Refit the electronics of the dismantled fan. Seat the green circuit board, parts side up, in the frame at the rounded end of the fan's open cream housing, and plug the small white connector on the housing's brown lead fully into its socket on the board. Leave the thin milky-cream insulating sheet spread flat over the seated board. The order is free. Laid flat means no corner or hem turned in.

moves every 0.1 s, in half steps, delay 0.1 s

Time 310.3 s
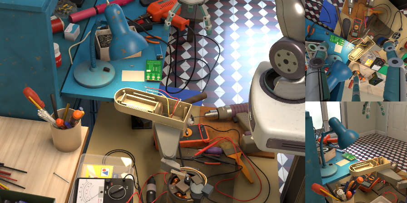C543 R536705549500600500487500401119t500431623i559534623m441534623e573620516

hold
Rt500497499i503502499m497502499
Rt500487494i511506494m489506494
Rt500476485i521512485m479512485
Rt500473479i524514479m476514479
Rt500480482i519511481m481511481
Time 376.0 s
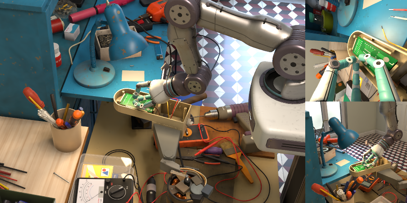C543 R501762531426562528551578463007t500493621i512507623m490506623e529672520

R496502501503500508500
R492504503505500515500t500499501i495497498m505497498
R492504503505500515500
R494504502505500513500t500499501m504497499
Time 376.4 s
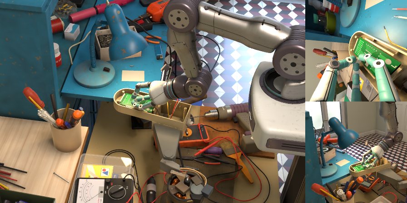C543 R500763531423556530545582464008t500493621i512507623m490506623e529676520

R494504502504500511500t500499500i496497498
R495504504504500511500
Rt500499500
Ri496498498
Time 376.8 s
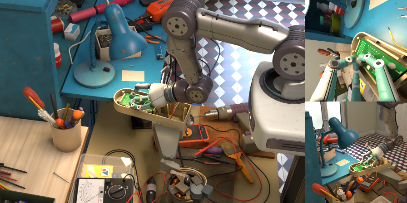C543 R498763532419549531539586467009t500492622i512507623m490506624e528681520

hold
Rm504498498
hold
hold
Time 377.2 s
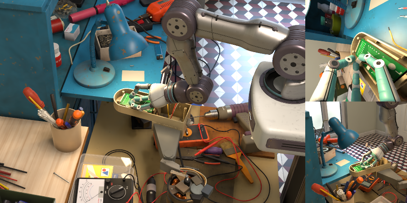C543 R498763532418549531539586467009t500491622i512507623m490506624e528682521

R498500501501500502500
R496500501m503498498
R496500501501500502500i497498498
R497500503501500504500i497498499
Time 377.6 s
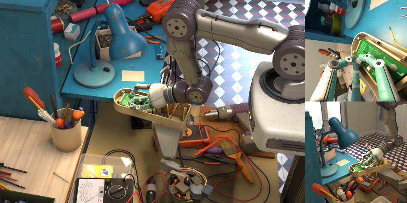C543 R498764532418548531538586467009t500491622i512507623m490506624e528682520

R497500503
Rt500499501
hold
hold
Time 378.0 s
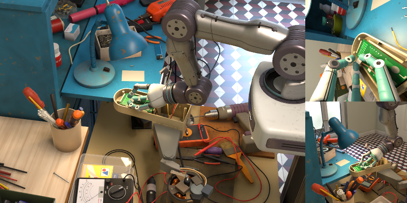C543 R497764532417547532537587468010t500491622i512507624m490506623e528683520

R498500501501500502500
R494500502
R494500502501500504500
R494500502
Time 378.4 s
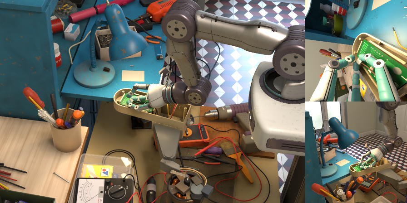C543 R496764532417546532536588468010t500490623i512507624m490506623e528683520

hold
hold
hold
R508498499
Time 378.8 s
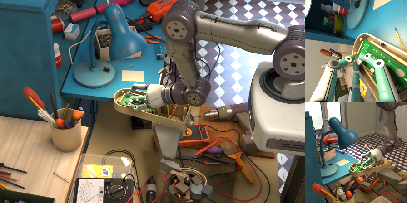C543 R496764532416545532535588468010t500490623i512507624m490506623e528684520

R518498496i497498499m502499499
R521500495
R521500495
R523500494
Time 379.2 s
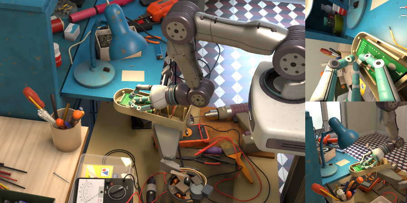C543 R499764531416545532535588468010t500490623i512507624m490506623e528685520

R525500493
R526500495
R524500496
R525500493
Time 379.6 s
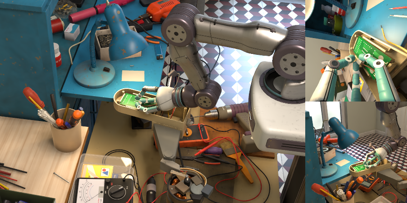C543 R504764530417545532535588468010t500490623i512507624m490506623e528687521

R523500494500500500500i498499499
R516500497
hold
hold
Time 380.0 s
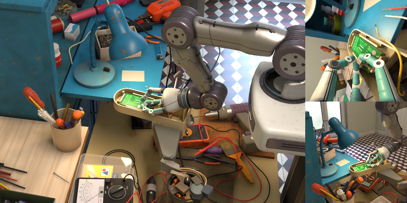C543 R507764529417545532535588468010t500490623i512507624m490506623e529689521

hold
Rt500503498i493496496m506496497
Rt500505497i490494495m509495495
Ri490494495m510494495
R503498501499500498500
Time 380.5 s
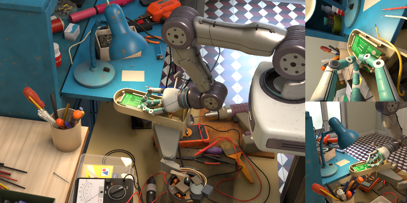C543 R507764529417545532535588468007t500494621i511506623m490506623e529689521

R503496501495500485500m509495495
R505494502488500470500
R507490502484502461500
R507490502483502457500
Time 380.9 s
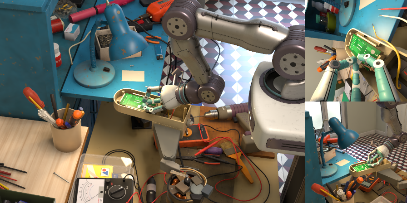C543 R508763529424558530547581464006t500495620i511507623m491505623e529682521

R507492502481500452500
R507492502478500442500
R510494503472502433500
R511494502471502430500
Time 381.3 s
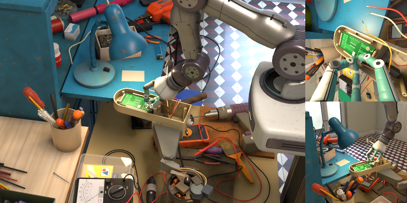C543 R510763529451585520571553454006t500495620i511507623m491505623e533660520

R511496502470502428500
R510496503472502432500
R500496506
R489500510497500492500
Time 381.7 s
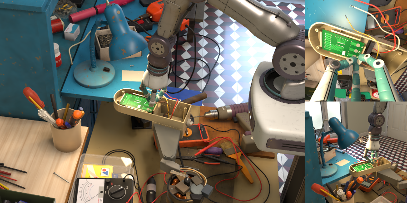C543 R512762529495600502584505447006t500495620i511507623m491505623e536652519

R483502512504500511500
R483502512505500513500
R490502508503500509500
hold
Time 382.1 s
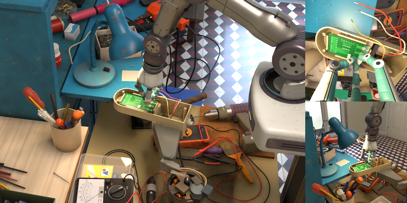C543 R508762531490599504584511447006t500495620i511507623m491505623e536654520

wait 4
R502500499
hold
hold
hold
Rt500499501i492495496m507496496
R501500502t500493502i498499498m501499498
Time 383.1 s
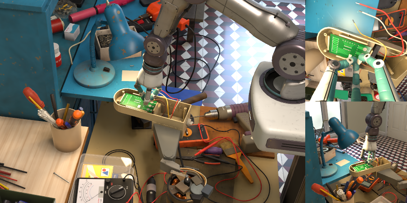C543 R508763531489599505584512447006t500495620i511507623m491505623e536654520

Rt500487503i504502499m494504500
Rt500486502i506504500m492505500
R500498500i507504500m492505500
Ri504502501m495503501
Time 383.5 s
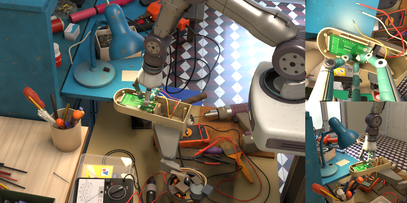C543 R508763531489599505584512447022t500482623i515509623m485509623e536654520

hold
Rm500500501
R503498501500506500500
R501494502498534505500m501500500
R501490504493566509500
